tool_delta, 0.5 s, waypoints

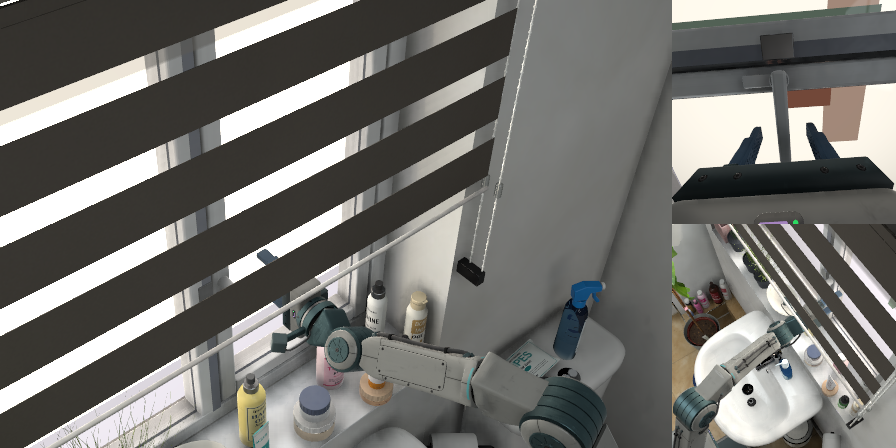R -80 1139 1125, -66 0 76, -1 -100 -1, 62. Camera 2399, 2 67 74, 100 -4 0

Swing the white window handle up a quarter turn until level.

R500500437499499496548
